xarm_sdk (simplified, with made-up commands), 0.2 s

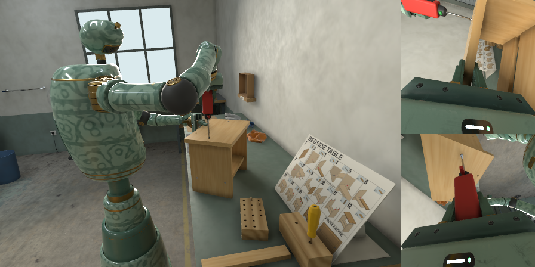R 412 -186 1266, 11 48 -87, -97 22 0, 42. L 472 -3 1091, 18 -98 0, 0 0 -100, 18. Base. Camera 73 -1051 1443, 31 89 -32, 93 -35 -7
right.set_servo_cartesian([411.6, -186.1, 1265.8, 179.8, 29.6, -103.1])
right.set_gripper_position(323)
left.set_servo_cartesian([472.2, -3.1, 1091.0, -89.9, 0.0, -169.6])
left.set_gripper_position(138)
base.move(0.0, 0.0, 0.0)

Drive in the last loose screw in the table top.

right.set_servo_cartesian([411.9, -186.1, 1256.4, 179.4, 29.8, -105.0])
right.set_gripper_position(242)
left.set_servo_cartesian([471.8, -3.0, 1090.6, -90.0, 0.0, -169.8])
left.set_gripper_position(0)
